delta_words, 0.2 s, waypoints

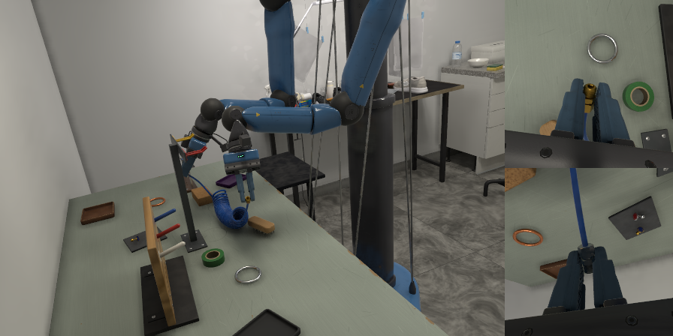R -287 457 1214, -56 83 -8, 14 0 -99, 15. L -75 458 963, 5 82 -57, -100 0 -8, 15. Base. Camera 622, -5 36 93, 99 13 0

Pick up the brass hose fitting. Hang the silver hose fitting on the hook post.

R right 12 up 16 near 5 tipnear 1 ccw 3 tipleft 5 close 15 L left 6 up 16 away 2 tipnear 5 cw 8 close 14 B500500500
